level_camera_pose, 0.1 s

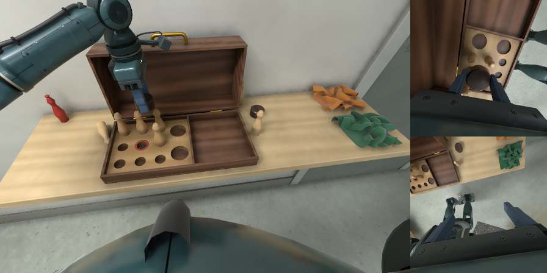R 302 -16 268, 0 100 0, 99 0 14, 110. L -160 309 405, 7 100 0, 13 -1 -99, 49. Base. Head -8 48. Camera 1315, 0 74 67, 100 0 0
R576496317500600500599500514110 L460577351507600500513499401049 B500500500 E500500

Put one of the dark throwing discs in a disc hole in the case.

L470577354507600500513499401044
